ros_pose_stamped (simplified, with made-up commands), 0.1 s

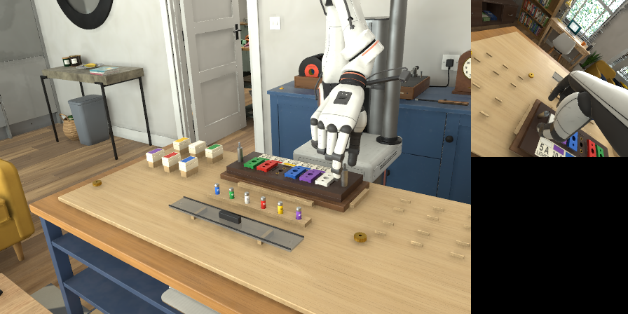R 505 237 947, 0 -1 -100, 100 3 0, 44, tips 21 21 177, 22 112 178, 8 62 106, -14 57 93, -30 55 85. Base. Camera 1372 618 1358, -71 -60 -37, -62 78 -7
pose: {position: {x: 0.5047, y: 0.2374, z: 0.9472}, orientation: {x: 0.695, y: 0.719, z: -0.004, w: 0.004}}
gripper: {position: 0.0444}
thumb: {thumb_x: 0.0212, thumb_y: 0.0212, thumb_z: 0.1766}
index: {index_x: 0.0216, index_y: 0.1121, index_z: 0.1778}
middle: {middle_x: 0.0085, middle_y: 0.0618, middle_z: 0.1057}
ring: {ring_x: -0.0138, ring_y: 0.0572, ring_z: 0.0933}
little: {little_x: -0.0300, little_y: 0.0551, little_z: 0.0849}
base: {forward: 0.0000, left: 0.0000, turn_left: 0.000}

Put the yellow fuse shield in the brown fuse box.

pose: {position: {x: 0.5116, y: 0.2887, z: 0.9415}, orientation: {x: 0.689, y: 0.725, z: -0.003, w: 0.003}}
gripper: {position: 0.0449}
thumb: {thumb_x: 0.0213, thumb_y: 0.0208, thumb_z: 0.1766}
index: {index_x: 0.0216, index_y: 0.1124, index_z: 0.1778}
middle: {middle_x: 0.0085, middle_y: 0.0618, middle_z: 0.1058}
ring: {ring_x: -0.0138, ring_y: 0.0573, ring_z: 0.0932}
little: {little_x: -0.0296, little_y: 0.0550, little_z: 0.0848}
base: {forward: -0.0001, left: 0.0000, turn_left: 0.000}
